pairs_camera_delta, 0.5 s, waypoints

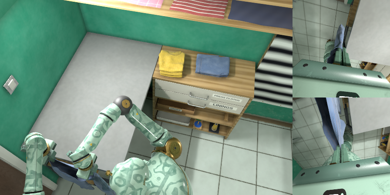R -264 358 1155, 1 54 84, 27 -81 52, 3. L -467 306 1196, 2 54 84, 28 -81 51, 2. Base. Camera 1501, -2 -54 -84

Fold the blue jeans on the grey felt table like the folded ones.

R: position x=-15 y=+10 z=+30 rotation rx=-1.9 ry=-0.3 rz=+0.2 grip=-3 | L: position x=-15 y=+11 z=+30 rotation rx=-1.9 ry=-0.4 rz=+0.3 | base forward=+0 left=+0 turn_left=+0.0
